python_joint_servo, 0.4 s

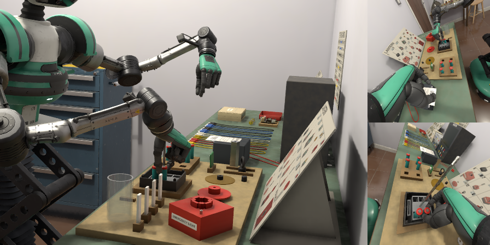R joints 48 39 -43 102 75 -72 -14, 481 -73 85, -18 10 -98, 51 86 0, 8, tips 16 30 125, 16 61 126, 7 45 63, -10 42 56, -22 42 51. L joints 48 60 -10 86 99 -103 -44, 472 377 234, -15 -8 -99, -46 89 0, 15, tips 15 -26 124, 15 -67 125, 6 -44 75, -10 -40 66, -21 -39 60. Torso joints 223. Base. Camera 800 -1215 438, -23 95 -19, 97 24 4
right.servo_j([0.840, 0.682, -0.757, 1.779, 1.317, -1.256, -0.241])
right.gripper.move(0.008)
right.move_thumb(0.016, 0.030, 0.125)
right.move_index(0.016, 0.061, 0.126)
right.move_middle(0.007, 0.045, 0.063)
right.move_ring(-0.010, 0.042, 0.056)
right.move_little(-0.022, 0.042, 0.051)
left.servo_j([0.833, 1.055, -0.179, 1.494, 1.724, -1.792, -0.771])
left.gripper.move(0.015)
left.move_thumb(0.015, -0.026, 0.124)
left.move_index(0.015, -0.067, 0.125)
left.move_middle(0.006, -0.044, 0.075)
left.move_ring(-0.010, -0.040, 0.066)
left.move_little(-0.021, -0.039, 0.060)
torso.move(0.223)
base.move(0.000, 0.000, 0.000)

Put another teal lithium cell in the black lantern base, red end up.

right.servo_j([0.932, 0.607, -0.768, 1.736, 1.293, -1.307, -0.167])
right.gripper.move(0.014)
right.move_thumb(0.015, 0.025, 0.125)
right.move_index(0.015, 0.067, 0.126)
right.move_middle(0.007, 0.044, 0.067)
right.move_ring(-0.010, 0.042, 0.059)
right.move_little(-0.022, 0.041, 0.054)
left.servo_j([0.834, 1.054, -0.181, 1.491, 1.723, -1.792, -0.773])
left.move_thumb(0.014, -0.025, 0.124)
left.move_index(0.015, -0.068, 0.125)
left.move_little(-0.021, -0.039, 0.059)
